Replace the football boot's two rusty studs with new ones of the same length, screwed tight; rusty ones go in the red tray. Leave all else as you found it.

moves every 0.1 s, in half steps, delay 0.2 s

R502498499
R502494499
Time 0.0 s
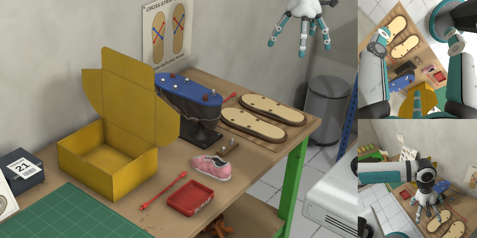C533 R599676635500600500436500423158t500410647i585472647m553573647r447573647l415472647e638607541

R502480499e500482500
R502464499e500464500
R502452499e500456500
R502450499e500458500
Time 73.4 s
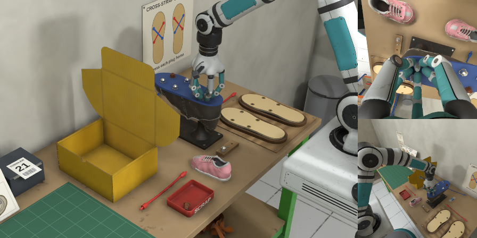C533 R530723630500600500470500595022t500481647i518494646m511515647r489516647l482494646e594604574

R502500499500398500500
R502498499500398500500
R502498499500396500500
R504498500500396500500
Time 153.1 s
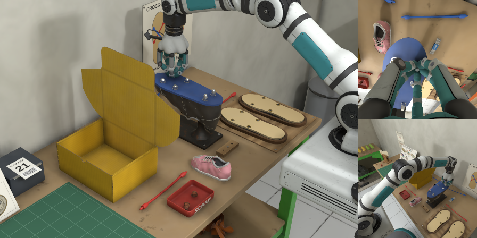C533 R503725668500600500599500511010t500488646i512496646m508511646r492511647l487496646e573635599

hold
hold
R503494498t500507496i489505493m491491493r508488492l510505494
R503496498t500502499i497501498m498498498r502497498l502501498
Rt500499500i501500500m500501500r500501500l499500500
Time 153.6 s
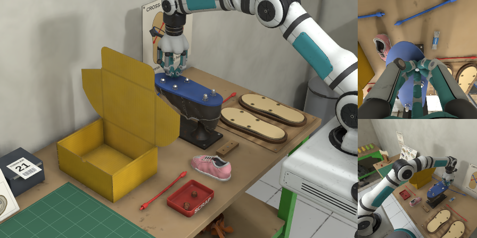C533 R503725668500600500599500488011t500488646i512496646m508511646r492511647l487496646e573635599

hold
Rt500499500m500500499r499500500l499500500
R502500499500494500500i500500499m500500499r499500499
R502500499500456500500t500497499i503499499m502503499r498503499l496499499
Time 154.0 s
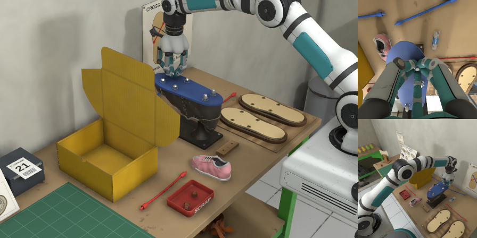C533 R503725668499600500599501489014t500486647i514496647m509512647r491513648l486495647e573634599

R502500499500416500500t500496500i504499500m502504500r498503500l496499500
R503498501500400500500t500497500i503499500m502503500l497499500
R504498500500398500500i502499500r499501500
R504498500500398500500t500499500
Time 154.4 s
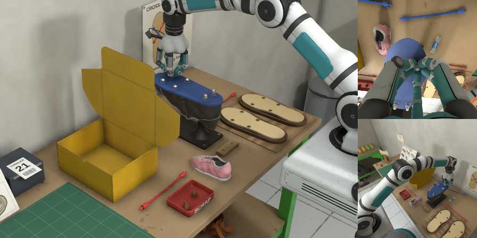C533 R503725668500600500598500521019t500483646i516495646m510514646r489515647l483495646e573635599

R502498499500396500500
R502498499500396500500m500500501
R502498499500396500500
R503498501500398500500
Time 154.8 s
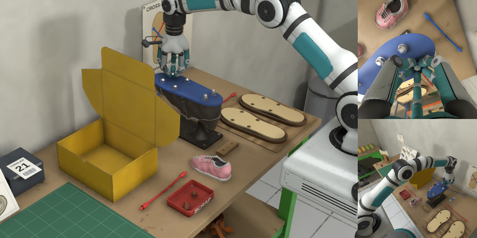C533 R503725668500600500554500584022t500481647i517494646m511516646r489516647l482494646e573635599

R503498498500398500500
R503498498500396500500
R502498499500396500500
R503498501500398500500
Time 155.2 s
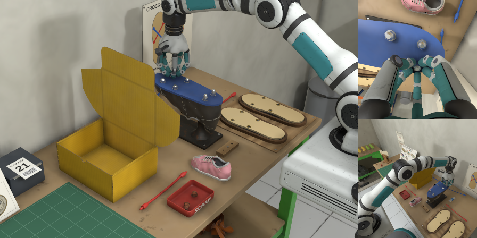C533 R503725668500600500478500598023t500481647i517494646m511516647r489516647l482494646e573635599

R503498501500398500500
R503498501500396500500
R503498498500396500500
R503498498500398500500
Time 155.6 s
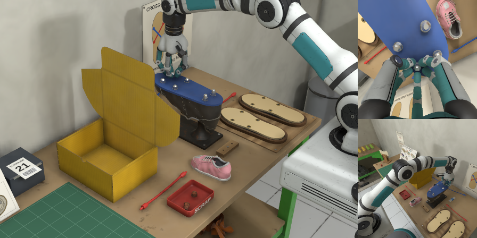C533 R503725668500600500415500553023t500481647i517494646m511516647r489516647l482494646e573635599

R502498499500398500500
R502498499500396500500
R502498499500396500500
R502498499500396500500
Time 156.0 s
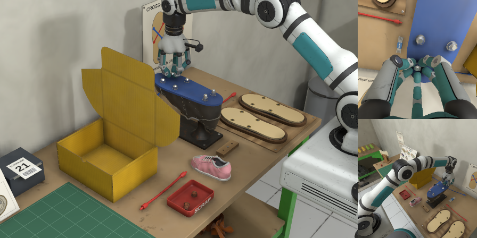C533 R503725668500600500403500477023t500481647i517494646m511516647r488516647l482494646e573635599

R503498501500396500500
R504500500500398500500
R504500500501398502500
R502500499501396502500
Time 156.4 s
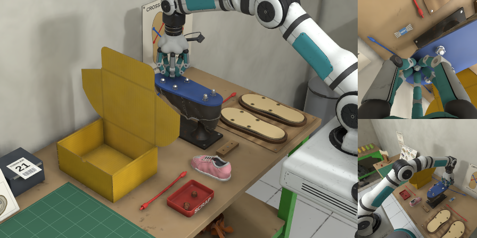C533 R503725668500600500448500414023t500481647i517494646m511516647r488516647l482494646e573635599

R502500499500396500500
R502500499500398500500
R502498499500430500500
R504498500500472500500
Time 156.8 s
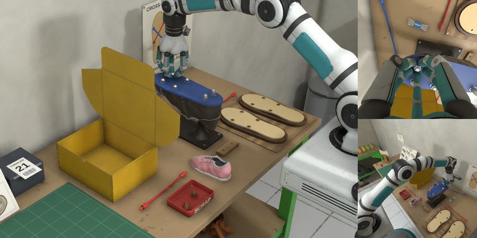C533 R503725668500600500524500403023t500481647i517494646m511516647r488516647l482494646e573635599

R504498500500494500500
hold
R502498499t500501500m499499500r501499500
Rt500504500i497501501m497496500r503496500l503501501
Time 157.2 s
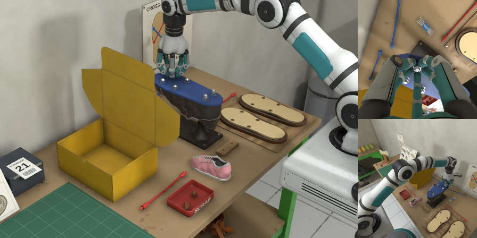C533 R503725668500600500554500416023t500481647i517494646m511516647r488516647l482494646e573635599

Rt500505500i496501501m497495500l504501501
Rt500505500i496502500m496495499r503495499l505502500
Rt500505500i494502499m496495499r504495499l506502499
Rt500500499i494502499m499499499r501499499l506502499
Rt500502498i497501498m498497498r502497498l503501498
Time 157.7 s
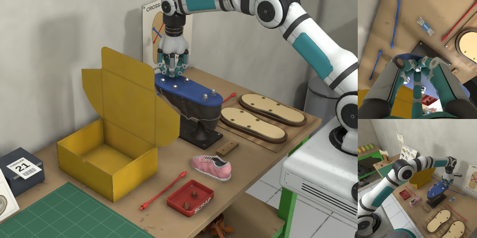C533 R503725668500600500553500415014t500485647i515495647m509512647r491513647l485495647e573635599

R502500499500530500500t500508496i491503494m493491494r506491494l510503494
R502500499500574500500t500512494i485505490m489486490r510486490l516505489
R502498499500598500500t500513493i483506489m487484488r511484488l519506488
R502498499500602500500i483506489
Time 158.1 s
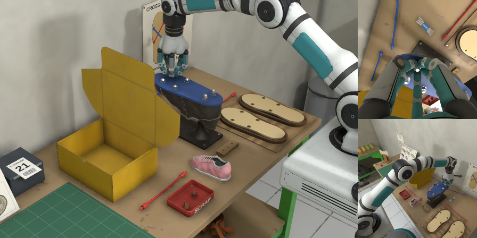C533 R503725668500600500545500411012t500486646i513496647m509511647r492512647l486496647e573635599

R502498499501604502500l517506489
R502498499501604502500
R502498499500604500500
R502498499500602500500
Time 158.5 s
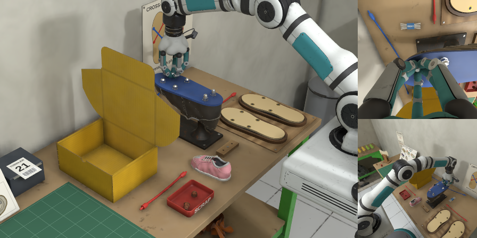C533 R503725668500600500471500404010t500487646i512496646m508510647r493512646l487495646e573635599

R502498499500602500500
R502498499500604500500
R502496499500604500500i484507489m487486488r509484489
R502496499501604502500
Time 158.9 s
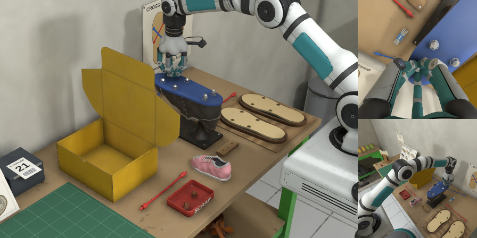C533 R503726668500600500412500453010t500487646i512496646m508510647r493511646l487495646e573635599

R503498501501604502500
R503496501500602500500
R503496501500602500500
R502496499501604502500
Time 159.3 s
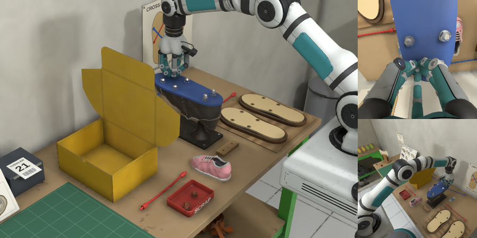C533 R503726668500600500405500530010t500487646i512496646m508510647r492511646l487495646e573635599

R502496499501604502500
R503496501498604501500
R503496501498604501500
R502496499500602500500i485507490r509483489l517508489
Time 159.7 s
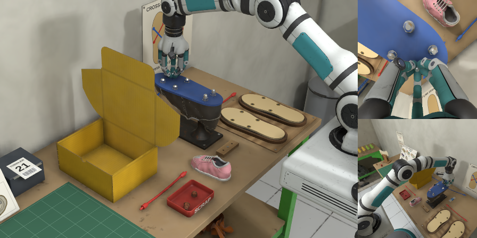C533 R503726668500600500454500589010t500487646i512496646m508510646r492511646l487495646e573635599

R502496499500602500500
R502496499500604500500
R503496501500604500500
R503496501501604502500
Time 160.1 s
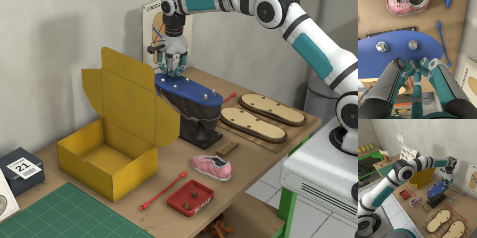C533 R503726668500600499531500595010t500487646i512496646m508510647r492511646l487496647e573636599

R502496499501604502500
R502496499500602500500
R502496499500602500500
R502496499500584500500
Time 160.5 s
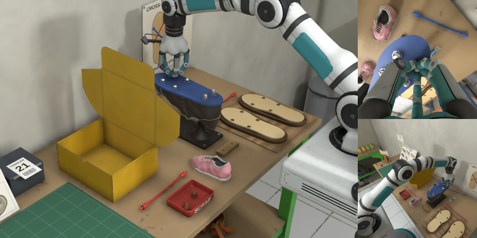C533 R503726668500600500589500545010t500487646i512496646m508510647r492511647l487496647e573635599

R502496499500542500500
hold
hold
R502494499t500510495i488505493m489489491r508486491l515506491
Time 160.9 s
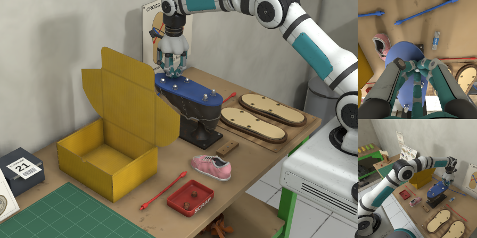C533 R503726668500600500599500489010t500487646i512496646m508510647r492511647l487496647e573635599

R502492499t500504498i495502497m496496497r503494497l506502497
R502490499t500499500i501500500m501500500r499500500l499500500
hold
Rm500500499r500500499
R503498498500494500500t500499499i501500499m500500499r500500499l499500499
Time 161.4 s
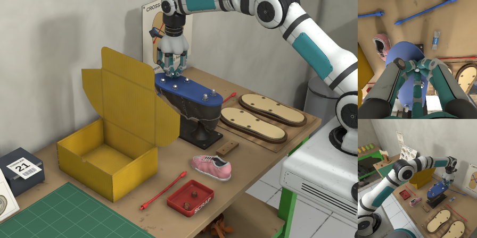C533 R503725668500600500599500489013t500487647i513496646m508511647r491512647l486495647e573635599

R503500498500458500500t500497500i503499500m501502500r499502500l498499500
R502500499500418500500t500496500i504499500m502504500r498503500l496499500
R503500501500400500500i503499500
R504500500500396500500t500498500i502499500
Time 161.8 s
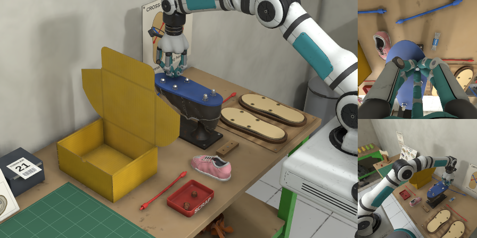C533 R503724668500600500600500503015t500485646i514496646m509512647r490513647l485495647e573635599

R504498500500396500500
R502498499500398500500i501499501
R502498499500398500500
R502498499500396500500
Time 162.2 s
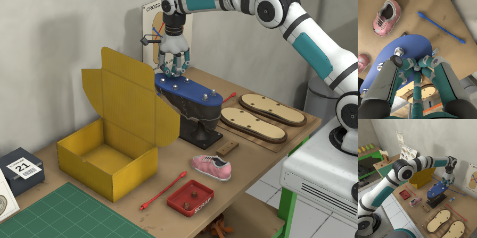C533 R503725668500600500569500572022t500482646i517495646m511515647r488516647l482494647e573635599

R504498500500396500500
R504498500500396500500
R502498499500398500500
R502498499500398500500
